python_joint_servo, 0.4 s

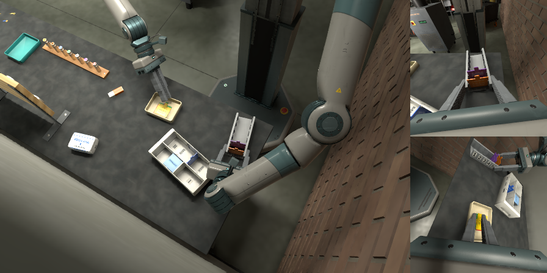R joints 21 62 -69 124 -150 31 -32, 426 -186 898, 38 56 -73, 87 6 50, 15. L joints 54 18 -80 51 100 -104 45, 486 145 871, -76 -17 -63, -22 98 0, 69. Torso joints 904. Camera 799 272 1824, -30 -24 -92, -49 87 -7
right.servo_j([0.373, 1.080, -1.211, 2.163, -2.611, 0.546, -0.561])
right.gripper.move(0.015)
left.servo_j([0.946, 0.316, -1.405, 0.887, 1.754, -1.808, 0.778])
left.gripper.move(0.069)
torso.move(0.904)

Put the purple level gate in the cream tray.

right.servo_j([0.565, 0.948, -1.267, 2.218, -2.414, 0.806, -0.546])
left.servo_j([0.947, 0.317, -1.404, 0.888, 1.755, -1.809, 0.779])
left.gripper.move(0.059)
torso.move(0.902)
